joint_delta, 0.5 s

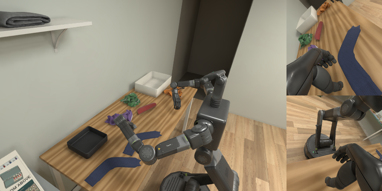R joints 93 71 -108 85 123 -93 -124, 347 -415 101, 0 0 -100, -70 72 0, 56, tips 15 12 124, 21 82 125, 4 83 125, -12 83 122, -28 85 109. L joints 63 41 -51 77 96 -82 -59, 521 206 133, 0 0 -100, -8 100 0, 54, tips 15 -12 124, 21 -81 125, 4 -82 125, -13 -82 122, -28 -84 110. Torso joints 309. Base. Camera -12 1030 1052, 40 -77 -50, -87 -49 5

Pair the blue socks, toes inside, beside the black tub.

R500500500500500500499501i500500500m500500499r500500500l500500500 L500500500501500500501501t500500500i500500500m500500500r500500500l500501500 B515654497
